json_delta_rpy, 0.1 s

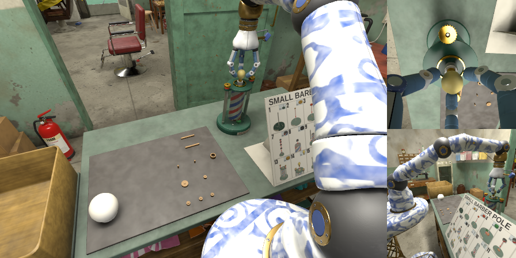R 557 -342 258, -4 3 -100, -74 67 5, 36, tips 0 -26 146, 23 14 147, -23 13 147. Base. Camera 103 212 589, 61 -44 -66, -59 -80 -1

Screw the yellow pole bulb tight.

{"arm": {"rotation": {"roll": 0.0, "pitch": 0.0, "yaw": -0.7}, "grip": 0.25, "index": {"index_x": -1.1, "index_y": -1.0, "index_z": 0.0}, "middle": {"middle_x": 1.3, "middle_y": -1.6, "middle_z": -0.5}}}
